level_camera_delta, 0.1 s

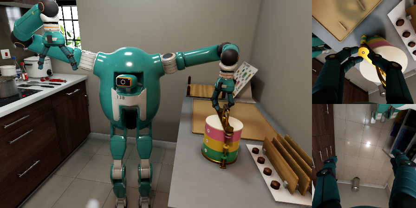R -432 163 855, 0 100 0, 100 0 7, 126, tips 0 -75 146, 12 74 147, -12 74 147. L 309 333 819, 0 100 0, 59 1 -81, 13, tips 0 16 144, 12 -19 146, -12 -9 144. Base. Camera 519, 1 36 93, 100 -3 0

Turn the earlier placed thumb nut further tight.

R500500500 L502500503500497500487t500498499i500503499 B500500500
